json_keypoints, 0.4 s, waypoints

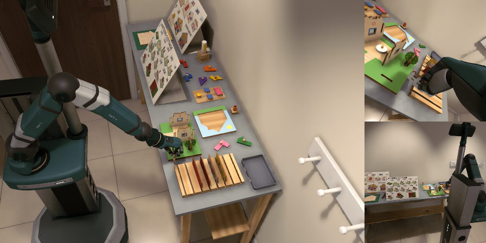R 46 575 889, -1 6 -100, 2 100 6, 0, tips 15 39 124, 20 53 126, 2 53 125. Base. Camera 859 453 2072, -64 12 -76, 17 98 1
{"arm": {"points": [47.3, 568.1, 1009.2, 45.8, 565.1, 888.9, 46.1, 585.1, 890.0], "thumb": [15.0, 39.3, 124.5], "index": [20.5, 52.8, 125.7], "middle": [2.4, 52.6, 124.7]}, "base": [0.0, 0.0, 0.000]}

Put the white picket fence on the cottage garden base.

{"arm": {"points": [-20.2, 567.6, 978.0, -23.1, 564.2, 857.6, -24.8, 584.1, 858.8], "thumb": [20.2, 73.5, 106.5], "index": [19.1, 27.8, 112.0], "middle": [5.0, 42.2, 118.4]}}
